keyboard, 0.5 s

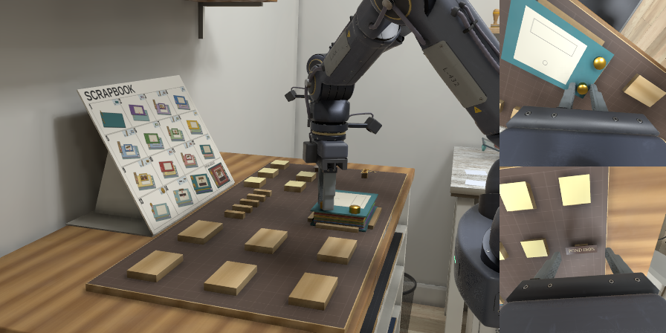R 191 310 1548, 0 100 0, 33 0 94, 86. L 149 313 1089, 0 100 0, 11 0 -99, 28. Base. Camera 374, 0 22 97, 100 -1 0

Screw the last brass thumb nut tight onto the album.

L> f1 w1 q55
